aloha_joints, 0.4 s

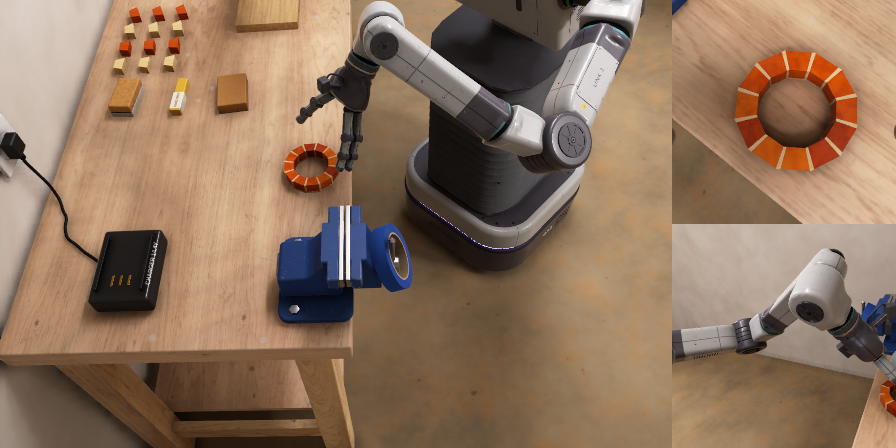R joints 48 67 0 123 -42 54 -119, 460 -166 330, 23 97 -7, 96 -24 -12, 126, tips 0 -75 146, 12 74 147, -12 74 147. L joints 87 20 -45 96 -139 100 -51, 699 29 86, 59 -11 -80, -17 -98 1, 126, tips 0 75 146, 12 -74 147, -12 -74 147. Torso joints 120. Camera 1191 672 978, -34 -45 -82, -71 70 -8
[1.510, 0.345, -0.791, 1.669, -2.422, 1.740, -0.884, 1.00, 0.000, 0.075, 0.146, 0.012, -0.074, 0.147, -0.012, -0.074, 0.147, 0.836, 1.167, 0.002, 2.155, -0.739, 0.941, -2.084, 1.00, 0.000, -0.075, 0.146, 0.012, 0.074, 0.147, -0.012, 0.074, 0.147, 0.120]

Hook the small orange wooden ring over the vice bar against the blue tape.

[1.577, 0.331, -0.900, 1.587, -2.377, 1.677, -0.843, 1.00, 0.000, 0.075, 0.146, 0.012, -0.074, 0.147, -0.012, -0.074, 0.147, 0.836, 1.167, 0.002, 2.156, -0.740, 0.940, -2.084, 1.00, 0.000, -0.075, 0.146, 0.012, 0.074, 0.147, -0.012, 0.074, 0.147, 0.120]
